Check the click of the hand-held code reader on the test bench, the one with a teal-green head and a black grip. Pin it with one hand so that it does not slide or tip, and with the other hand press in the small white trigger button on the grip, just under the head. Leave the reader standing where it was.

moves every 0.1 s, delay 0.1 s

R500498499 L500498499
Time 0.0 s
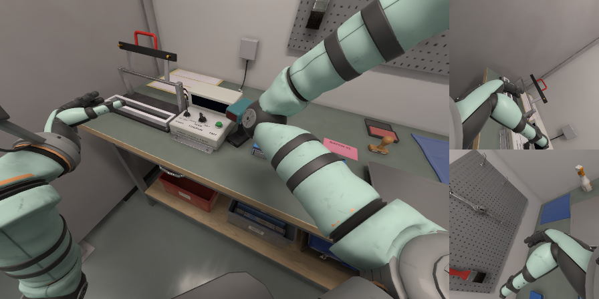C546 R583499343502505600591542496081t513490603i518589604m503590605e525548319 L448541318552492585582479447081t513510603i518411604m503411605e425609251

R500496499501500499500
R499489498503498495500
R496477498506496489500e512501505
R491463498509494481500e522502508
R482452497511492472500e529502510
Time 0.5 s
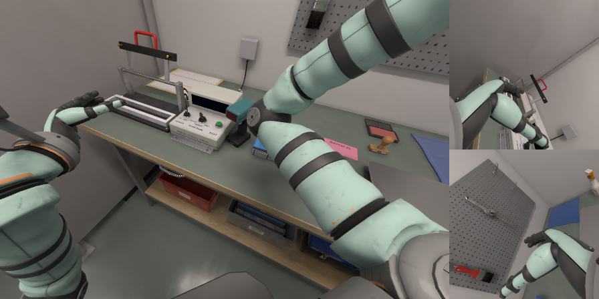C546 R581491343499498600595530502081t513490603i518589604m503590605e527548320 L448540318552492585582479447081t513510603i518411604m503411605e426609251

R471446495512490464500e536501510
R457448494511488456500e544502510
R441457495508487448500e550501507
R427474500503486443500e555500504
R419498506497485439500e559499500 L500499498
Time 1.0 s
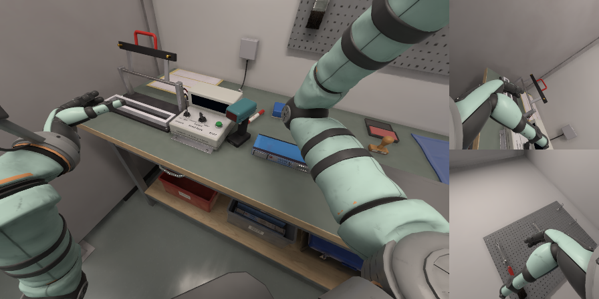C546 R557466341473493596585451520081t513490603i518589604m503590605e548547326 L448540318552492585582479447081t513510603i518411604m503411605e425609251

R420526513492485438500e561499495
R428549518489485447500e567496488
R444564522487485464500e569495481
R463574525483487478500e565492475
R481582526479491485500e558489471
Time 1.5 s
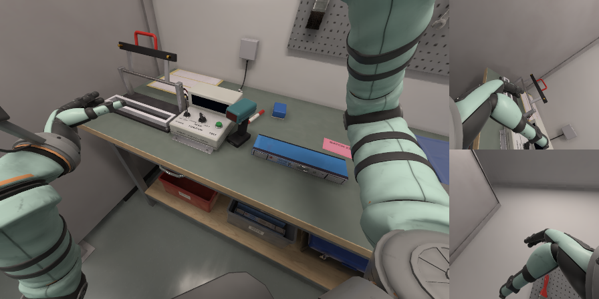C546 R519490351464540584507411545081t513490603i518589604m503590605e581544322 L448541318552492585582479447081t513510603i518411604m503411605e425609251

R497582523477495490500e548488470
R509575518477498494500e538489472
R515563512479500496500e528490476
R515547507483501498500e520492481
R511528503489501500500e512493487
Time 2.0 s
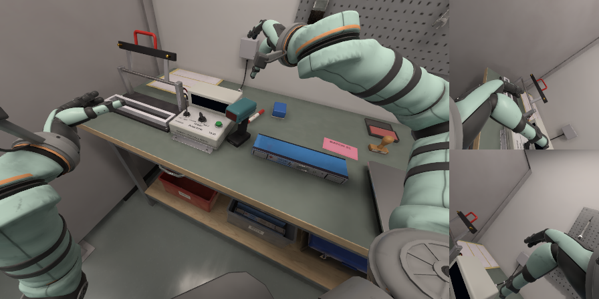C546 R520532361468574560493435576081t513490603i518589604m503590605e605539307 L448540318552492585582479447081t513510603i518411604m503411605e425609251

R506512500495501500500
R501502499
hold
hold
hold
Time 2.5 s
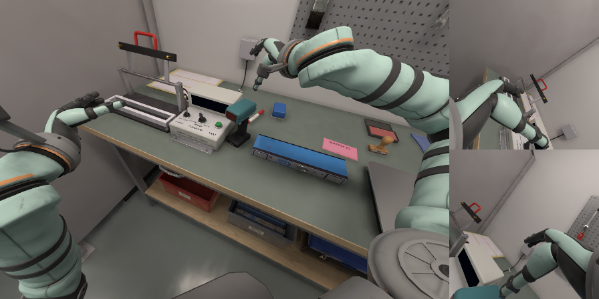C546 R523538362469578555494441580081t513490603i518589604m503590605e609537304 L448541318552492585582479447081t513510603i518411604m503411605e425609251

hold
hold
R499497497
R499496496
R499497497
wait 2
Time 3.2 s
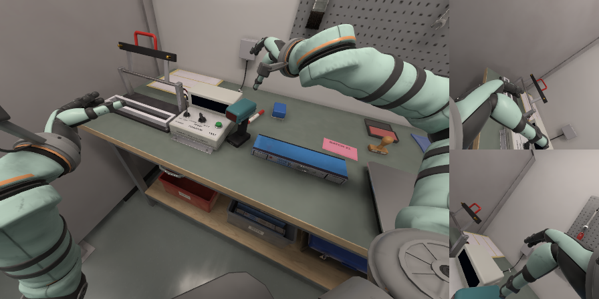C546 R522537361469578555494441580081t513490603i518589604m503590605e609537304 L448541318552492585582479447081t513510603i518411604m503411605e425609251

Lt501500500i500499500
Lt517490502i501494498m500496500
Lt542465496i502486493m500488497
Lt549440481i503475483m500474491
Lt528426465i503476482m500469484
Lt496435464i503485487m500479488
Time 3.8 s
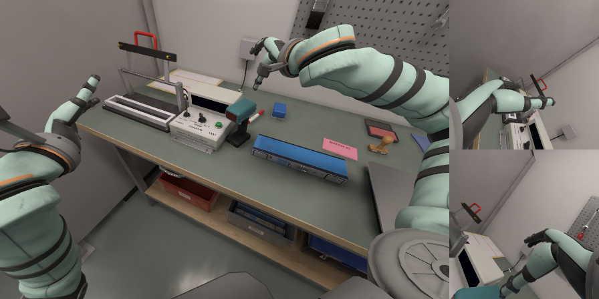C546 R522537361469578555494441580081t513490603i518589604m503590605e609537304 L448541318552492585582479447064t563467594i520391593m503390600e425609251

Lm500488490
Lt486484492m500494494
Lt493498501i500504504m500506505
Lt493506509i501511509m501549519
Lt488512513i502518514m501586498
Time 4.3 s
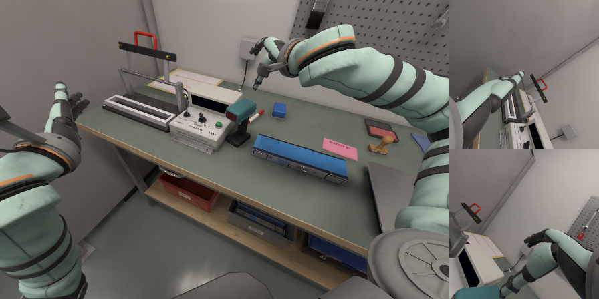C546 R522537361469578555494441580081t513490603i518589604m503590605e609537304 L448541318552492585582479447023t551417566i522384587m503379593e425609251

Lt481515511i502516511m501578461
Lt482510506i501511507m500542449
Lt489506501i500509504
Lt496502500i500507503m500500489
Lt499502500m500499496
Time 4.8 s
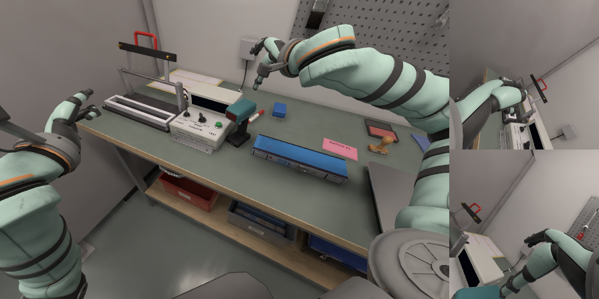C546 R522537361469578555494441580081t513490603i518589604m503590605e609537304 L448541318552492585582479447000t528432579i524405601m504467556e425609251

Rt500503501i500497501m500497500 L500499499t500502501
R499500499t500505501i500495501m500495500 L504502498500501501500
R499501500m500495500 L509505497500501503500
R498503501t500505500i500495500m500495500 L515510496501502505500t499501500
R498505502500499500500t500506500i500495500m500495500 L520515495501503507500
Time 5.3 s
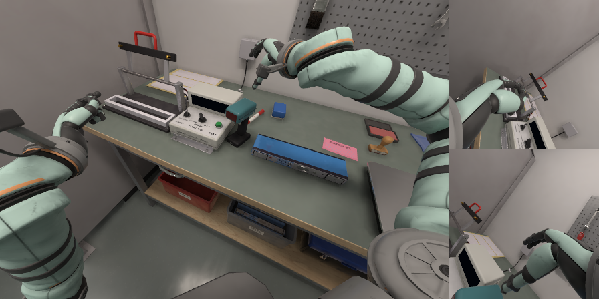C546 R522538362469578555494441580077t513494604i518584605m503585605e609537304 L451543318554494584582482446000t528434580i524408602m504466554e425610250

R497507503t500505500i500495500m500495500 L526519494500504508500e496507488
R497508503t500506500i500495500m500495500 L531522495500505509500e495506488
R497509503500499500500t500506500i500495500m500495500 L532523496500505510500e496506489
R497510503t500506500i500495500m500495500 L532524497500505511500e497504491
R497510503501499500500t500505500i500495500m500495500 L533524498500505511500e502506492
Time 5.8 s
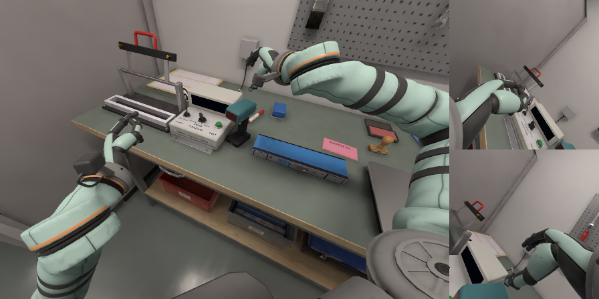C546 R521543364468578554492441580060t513503604i518575605m504577605e608540305 L467555316560503580580497440000t527435579i524408602m504466554e424614243

R497510503t500505500i500495500m500495500 L533524499500505510500
R497509503500499500500t500505500i500495500m500495500 L533524500500505510500
R497509503t500505500i500495500m500495500 L533524502500505510500e500499502
R497510502500499500500t500504500i500495500m500495500 L533523505500505510500e500496507
R497510502t500504500i500495500m500495500 L533522507500505511500e503495510
